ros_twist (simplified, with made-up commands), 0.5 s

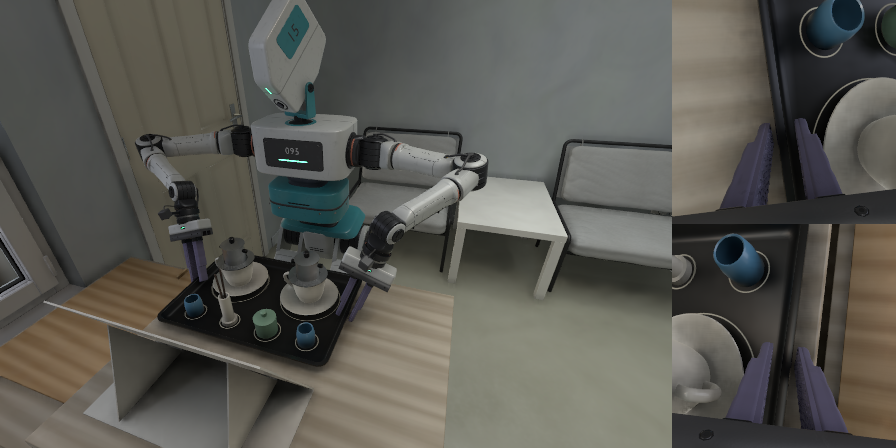R 473 -179 805, 40 30 -86, 0 -94 -33, 24. L 472 279 801, 21 -33 -92, 1 -94 34, 24. Base. Camera 1076 479 1438, -81 -30 -50, -33 94 -3

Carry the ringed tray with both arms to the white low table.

right_twist: {linear: {x: 0.001, y: 0.001, z: 0.000}, angular: {x: 0.00, y: 0.00, z: 0.00}}
right_gripper: {position: 0.000}
left_twist: {linear: {x: 0.000, y: 0.000, z: 0.000}, angular: {x: 0.00, y: 0.00, z: 0.00}}
left_gripper: {position: 0.000}
cmd_vel: {linear: {x: 0.000, y: 0.000}, angular: {z: 0.000}}
